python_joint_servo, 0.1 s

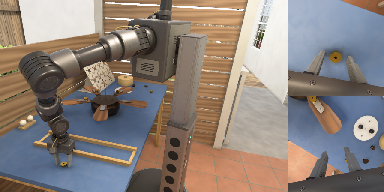R joints 114 52 -120 125 -73 6 97, 426 -350 1067, 0 0 -100, 90 -45 0, 40. L joints 65 72 -124 104 -35 -19 -139, 287 506 781, 0 0 -100, 96 29 0, 52. Torso joints 841. Base. Camera -341 984 1436, 40 -83 -39, -89 -46 6
right.servo_j([1.987, 0.913, -2.094, 2.189, -1.275, 0.097, 1.686])
right.gripper.move(0.040)
left.servo_j([1.141, 1.257, -2.160, 1.809, -0.605, -0.325, -2.421])
left.gripper.move(0.052)
torso.move(0.841)
base.move(0.000, 0.000, 0.000)

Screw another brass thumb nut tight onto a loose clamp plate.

left.servo_j([1.123, 1.251, -2.161, 1.800, -0.578, -0.332, -2.429])
left.gripper.move(0.015)
